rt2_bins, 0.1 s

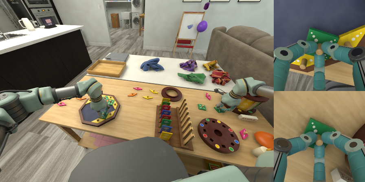R 388 -701 28, 9 -15 -98, -14 -98 14, 9, tips 0 -13 148, 11 6 148, -11 6 148. L 505 130 40, 1 3 -100, 41 -91 -2, 8, tips 0 12 146, 11 -6 147, -10 -6 146. Base. Head -12 43. Camera 106 -19 586, 71 -15 -68, -21 -98 0

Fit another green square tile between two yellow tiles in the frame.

0 128 128 128 128 128 128 255 128 131 126 124 126 126 132 126 126 128 127 128 128 128 128 241 128 130 129 130 127 129 126 127 129 128 128 128 128 128
